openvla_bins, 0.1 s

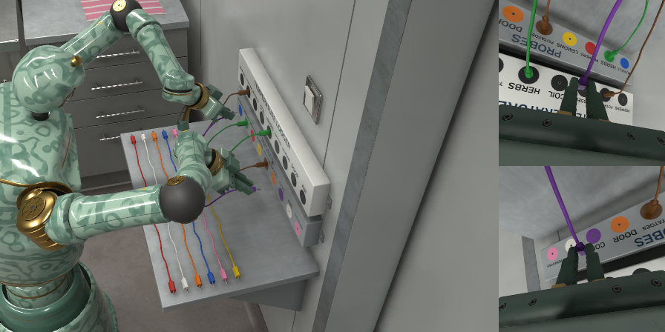R -4 55 1574, 68 46 57, -3 -76 65, 13. L -60 -147 1660, 57 25 79, -55 -60 58, 13. Base. Camera 1269, 5 -72 -69

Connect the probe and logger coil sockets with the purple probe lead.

137 133 137 130 119 120 1 138 131 130 128 138 137 0 128 128 128
